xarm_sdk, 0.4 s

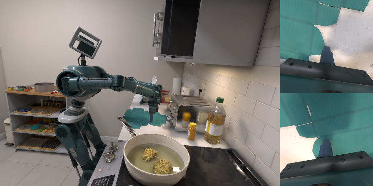R 575 -71 13, 0 0 -100, 1 100 0, 0. L 621 149 12, 0 -6 -100, 1 100 -6, 0. Base. Camera 537 -1083 470, -6 97 -24, 100 7 6
right.set_servo_cartesian([575.1, -71.4, 12.9, -179.8, 0.2, 179.6])
right.set_gripper_position(0)
left.set_servo_cartesian([620.6, 148.6, 11.6, -176.8, 0.2, 179.2])
left.set_gripper_position(0)
base.move(0.0, 0.0, 0.0)

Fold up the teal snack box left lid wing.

right.set_servo_cartesian([576.3, -70.7, 8.9, -180.0, 0.4, 179.6])
left.set_servo_cartesian([620.3, 140.3, 27.0, -163.3, 0.7, 179.1])
left.set_gripper_position(4)
base.move(0.0, 0.1, 0.0)
